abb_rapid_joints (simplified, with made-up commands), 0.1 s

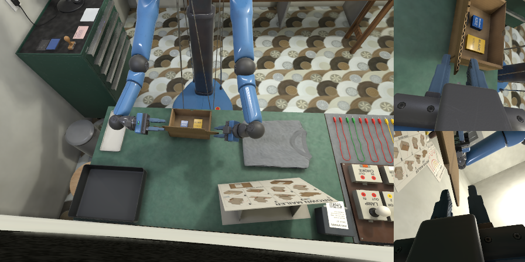R joints 10 50 36 89 -100 103, 686 -97 252, 0 100 0, -95 0 30, 28. L joints 9 53 39 45 -111 -82, 655 158 156, -22 -71 -67, -95 0 31, 28. Torso joints 653. Base. Camera 1107 158 1088, -43 -10 -90, -11 99 -6
T_ROB_R: MoveAbsJ [9.8,50.0,35.8,89.2,-99.9,103.4], v10, fine, tool0;
T_ROB_R: g_MoveTo 28.0;
T_ROB_L: MoveAbsJ [9.1,53.3,39.0,45.2,-110.9,-82.0], v10, fine, tool0;
T_ROB_L: g_MoveTo 28.4;
Set_torso [653.2];
Set_base [0.0,0.0,0.0];

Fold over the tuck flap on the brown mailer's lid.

T_ROB_R: g_MoveTo 0.0;
T_ROB_L: g_MoveTo 0.4;
Set_base [-0.1,0.0,0.0];
